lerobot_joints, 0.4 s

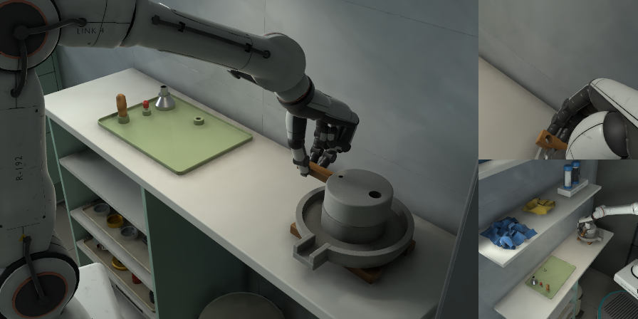R joints -10 1 114 0 32 -21, 609 136 129, 0 -1 -100, 95 30 0, 16, tips 20 48 176, 33 85 178, 8 86 177, -14 61 80, -31 59 72. Torso joints 452. Camera 92 -652 728, 35 77 -53, 91 -42 0
{"j1.pos": -10.4, "j2.pos": 1.4, "j3.pos": 114.4, "j4.pos": -0.2, "j5.pos": 32.1, "j6.pos": -21.3, "grip.pos": 12, "thumb_x.pos": 20.1, "thumb_y.pos": 47.9, "thumb_z.pos": 176.1, "index_x.pos": 33.1, "index_y.pos": 85.2, "index_z.pos": 177.7, "middle_x.pos": 8.4, "middle_y.pos": 85.7, "middle_z.pos": 177.3, "ring_x.pos": -14.0, "ring_y.pos": 61.3, "ring_z.pos": 79.5, "little_x.pos": -31.2, "little_y.pos": 59.3, "little_z.pos": 72.4, "t1.pos": 451.7}

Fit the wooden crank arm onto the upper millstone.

{"j1.pos": -9.1, "j2.pos": 1.7, "j3.pos": 114.0, "j4.pos": 1.3, "j5.pos": 32.4, "j6.pos": -23.9, "grip.pos": 1, "thumb_x.pos": 21.9, "thumb_y.pos": 70.5, "thumb_z.pos": 168.9, "index_x.pos": 31.3, "index_y.pos": 73.3, "index_z.pos": 173.8, "middle_x.pos": 7.9, "middle_y.pos": 74.3, "middle_z.pos": 172.4, "ring_x.pos": -14.2, "ring_y.pos": 61.7, "ring_z.pos": 79.2, "little_x.pos": -30.6, "little_y.pos": 59.3, "little_z.pos": 72.5, "t1.pos": 451.7}
